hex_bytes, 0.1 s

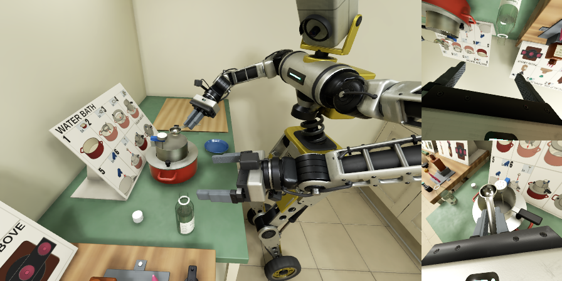R -70 351 641, -59 57 -58, -70 0 71, 16. L 11 308 326, -92 31 26, -27 1 -96, 110. Base. Camera 530, 2 55 84, 100 -3 0

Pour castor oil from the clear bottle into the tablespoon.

800800800800800800EB880A75F86889C7F0814000800800800
